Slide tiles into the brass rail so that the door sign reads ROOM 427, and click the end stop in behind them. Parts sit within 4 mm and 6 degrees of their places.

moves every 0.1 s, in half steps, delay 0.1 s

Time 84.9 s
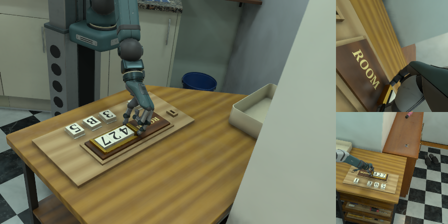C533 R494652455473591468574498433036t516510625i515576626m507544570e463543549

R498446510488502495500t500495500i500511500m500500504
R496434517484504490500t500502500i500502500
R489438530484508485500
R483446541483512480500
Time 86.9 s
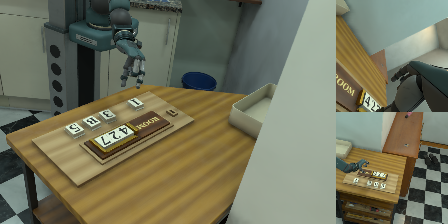C533 R488625472494584446555458428049t516503624i515591626m507544574e454525574

done
